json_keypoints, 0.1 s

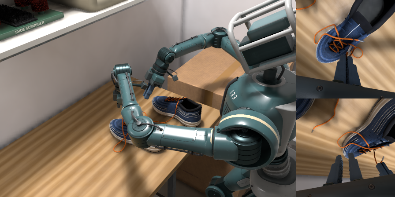R 526 -101 161, 32 37 -87, -62 78 11, 14. L 553 49 153, 1 0 -100, -40 92 -1, 3. Base. Camera 24 884 919, 37 -73 -57, -90 -43 -3
{"right": {"points": [487.9, -145.7, 265.7, 536.8, -113.9, 159.4, 515.7, -87.5, 163.1]}, "left": {"points": [551.5, 49.3, 273.5, 548.6, 59.7, 153.4, 557.6, 38.9, 153.5]}, "base": [0.0, 0.0, 0.000]}

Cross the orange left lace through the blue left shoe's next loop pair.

{"right": {"points": [493.8, -165.2, 261.0, 538.0, -115.4, 159.7, 510.7, -95.3, 163.4]}, "left": {"points": [548.3, 37.1, 263.4, 543.5, 46.5, 143.4, 552.2, 28.5, 143.3]}}
